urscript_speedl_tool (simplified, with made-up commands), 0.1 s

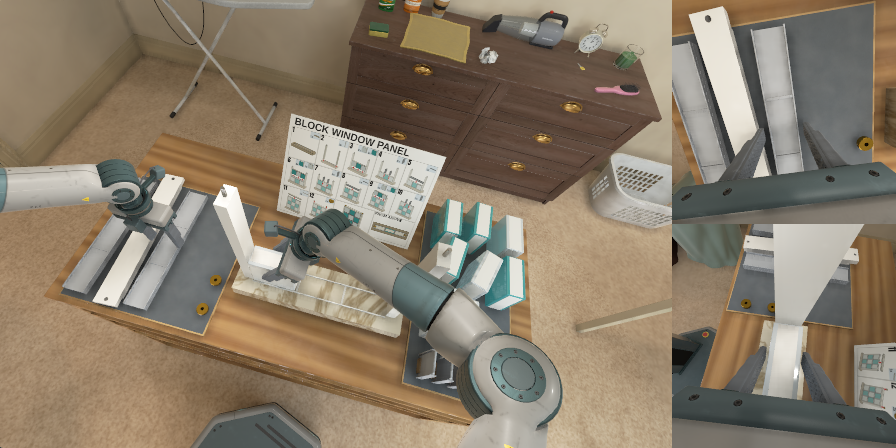R -78 741 293, -44 89 11, 25 0 97, 64. L -382 822 384, 0 100 0, 97 0 -25, 69. Base. Camera 878, 9 87 48, 100 -10 0

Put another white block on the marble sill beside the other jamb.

right: speedl(in_tool([0.042, 0.001, -0.080, 0.00, 0.00, 0.00]), a=5)
right: rq_move(128)
left: speedl(in_tool([0.000, 0.000, 0.000, 0.00, 0.00, 0.00]), a=5)
left: rq_move(118)
set_base([0.000, 0.000, 0.00])
